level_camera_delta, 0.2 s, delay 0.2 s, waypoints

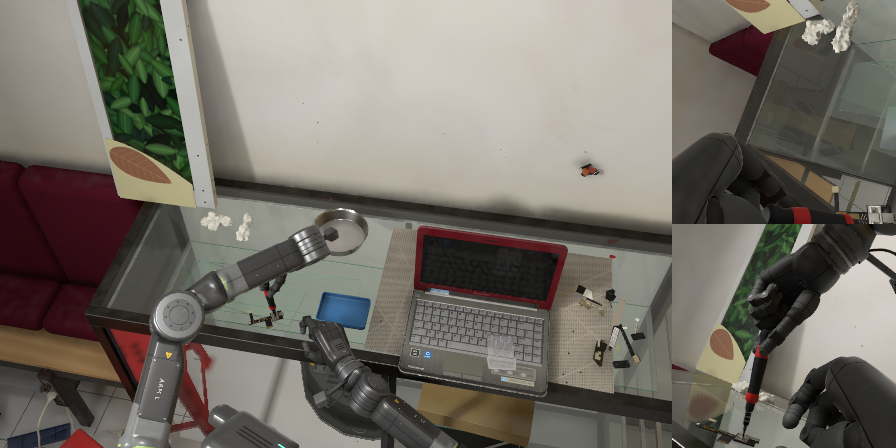R -139 1376 884, -62 57 53, -12 -74 66, 6, tips 17 32 106, 18 62 107, 7 44 75, -10 40 66, -21 39 60. L -217 1298 964, -21 95 -23, 76 1 -65, 3, tips 14 -34 124, 16 -59 125, 6 -45 63, -10 -43 56, -22 -41 51. Camera 1422, -3 75 66, 100 5 0

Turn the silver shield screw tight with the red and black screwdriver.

R500500500500500500499t500500500i500500500m500500500r500499500l501500499 L500502500500500499497t503488497i502512496m500500500r500500500l500500501
